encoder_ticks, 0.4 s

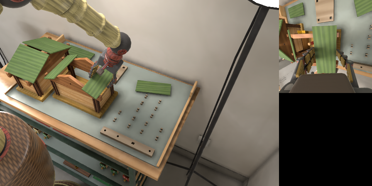R joints 11 20 37 86 28 53 -48, 561 2 204, -12 41 -91, 25 -87 -43, 79. Torso joints 377. Base. Camera 123 -641 1025, 47 43 -77, 68 -73 0
2175,2278,2473,3022,2369,2647,1505,79,377,0,0,2048

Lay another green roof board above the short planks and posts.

2173,2278,2474,3022,2371,2644,1504,70,377,0,0,2048
